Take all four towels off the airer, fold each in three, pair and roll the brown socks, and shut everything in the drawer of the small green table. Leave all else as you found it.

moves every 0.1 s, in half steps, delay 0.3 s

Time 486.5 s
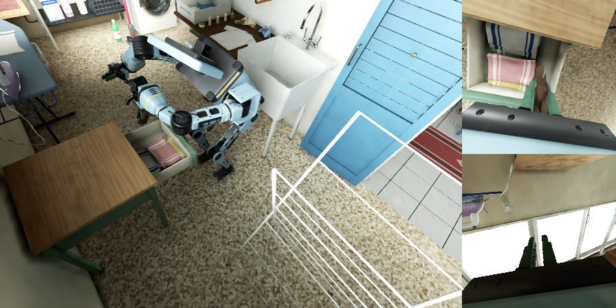C554 R341713522453489412587514452013e402665528 L395745485489599491437500577015e459706442

hold
hold
hold
hold
L500504500500500500500
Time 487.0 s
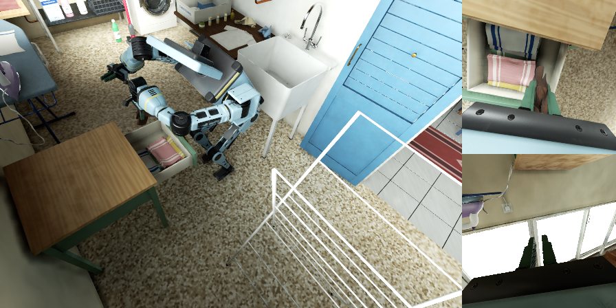C554 R340713521453490412587514452013e402665528 L394745484489599491437500577015e459706441

L500530502500498498500
L500556504500496496500
L501568506502496496500
L501570506502496496500
L500568504500496496500
L500568504499494494500
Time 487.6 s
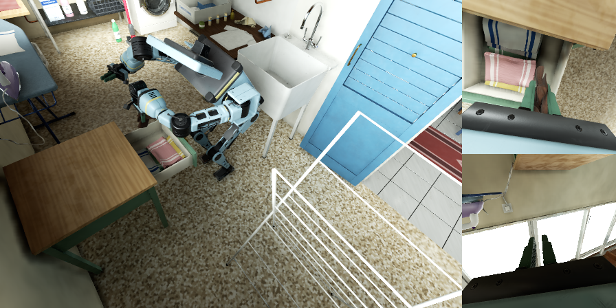C554 R340713521453490412587514452013e402665528 L394753485491599491435501576015e459710442

L501568506
L501570506500496496500
L501568506500494496500e499528514
L501566506501496494500
L500556504502498496500
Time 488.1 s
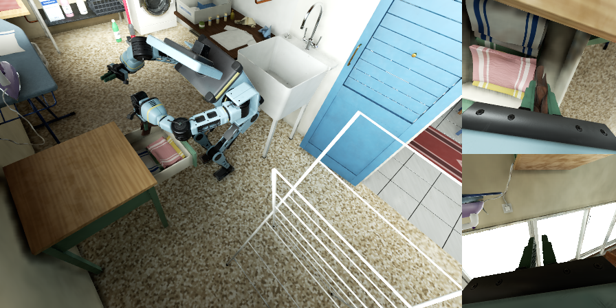C554 R340713521453490412587514452013e402665528 L394772486496599491432504573015e459720445

L502544502500500496500
L502540500
L502540502498500498500
L502540502498500496500
L500536502
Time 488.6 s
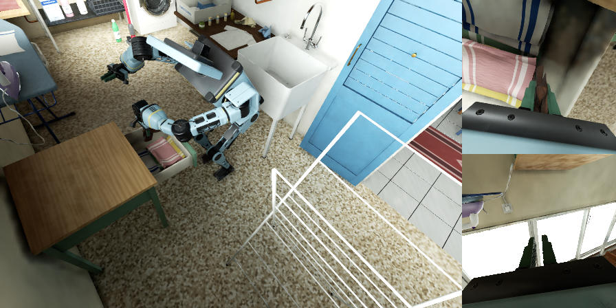C554 R340713521453490412587514452013e402665528 L394787487500600491430506571015e458728449

L497528506
L493516513500500502500
L490512517
L490512517500500504500
L490512517
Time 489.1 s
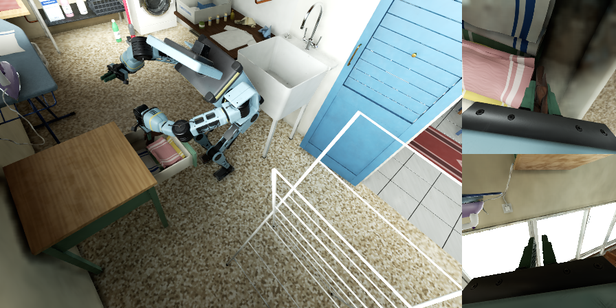C554 R340713521453490412587514452013e402665528 L394796488502599490430508570015e458732453

L492512517502502504500
L492512517503502506500
L493512515503500508500
L493514515503500508500
L493514515503500508500
